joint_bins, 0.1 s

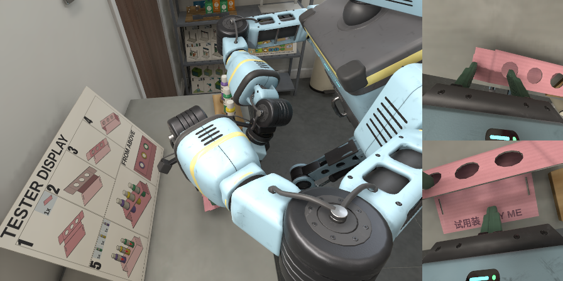R joints 124 -4 -104 107 65 -86 115, 412 90 17, 42 0 -91, 1 -100 1, 0. L joints -47 137 76 106 103 -86 62, 477 206 68, -15 0 -99, 2 -100 -1, 67. Torso joints 324. Base. Camera 437 568 594, 7 -71 -70, -100 -1 -9

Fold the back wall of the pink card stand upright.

128 128 128 128 128 128 128 0 127 127 126 133 128 130 132 155 128 128 128 128
